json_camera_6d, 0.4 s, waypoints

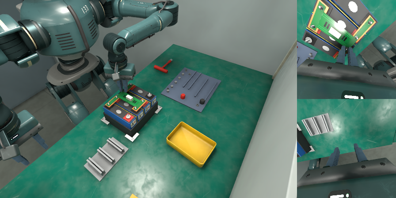R -317 148 471, 4 68 73, -59 61 -53, 46. L -107 -44 728, 4 68 73, -98 -12 16, 10. Base. Camera 1425, -4 -68 -73
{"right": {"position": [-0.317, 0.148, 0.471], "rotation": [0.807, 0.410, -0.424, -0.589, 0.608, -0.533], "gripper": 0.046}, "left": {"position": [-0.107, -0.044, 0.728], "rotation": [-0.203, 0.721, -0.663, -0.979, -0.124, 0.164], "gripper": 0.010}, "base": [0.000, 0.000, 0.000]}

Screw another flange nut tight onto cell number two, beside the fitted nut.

{"right": {"position": [-0.317, 0.148, 0.471], "rotation": [0.807, 0.411, -0.424, -0.589, 0.608, -0.533], "gripper": 0.046}, "left": {"position": [-0.107, -0.044, 0.728], "rotation": [-0.485, 0.652, -0.583, -0.874, -0.337, 0.350], "gripper": 0.000}, "base": [0.000, 0.000, 0.000]}
